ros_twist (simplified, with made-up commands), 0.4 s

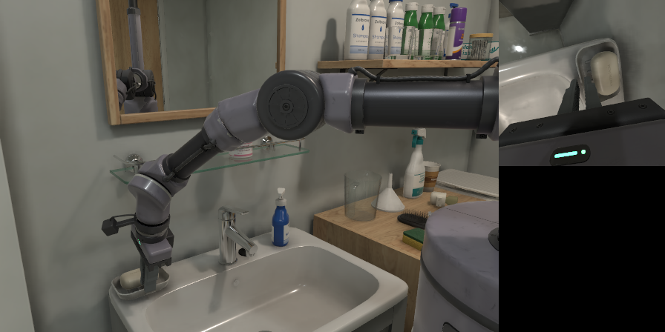R 342 -620 40, 0 -32 -95, -1 -95 32, 12. Camera 584 116 500, -56 -79 -25, -81 58 -1

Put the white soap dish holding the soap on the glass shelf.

twist: {linear: {x: -0.001, y: -0.014, z: -0.040}, angular: {x: 0.00, y: 0.00, z: 0.00}}
gripper: {position: 0.012}
